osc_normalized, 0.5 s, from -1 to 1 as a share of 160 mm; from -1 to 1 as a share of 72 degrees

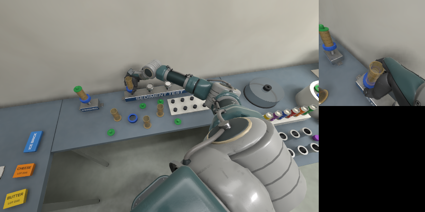R 616 -235 95, 3 42 -90, 100 -7 0, 56, tips 15 11 124, 24 81 125, 6 82 126, -10 40 65, -21 38 58. Base. Head -38 58. Camera 108 -48 709, 42 -33 -85, -62 -78 0

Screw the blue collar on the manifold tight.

[0.007, 0.002, 0.003, 0.000, -0.006, 0.047, -0.12, 0.002, 0.007, 0.000, -0.003, -0.016, 0.000, 0.000, -0.019, 0.000, 0.000, 0.000, 0.009, 0.000, 0.000, 0.000, 0.000, 0.000, 0.000, 0.000, 0.000]
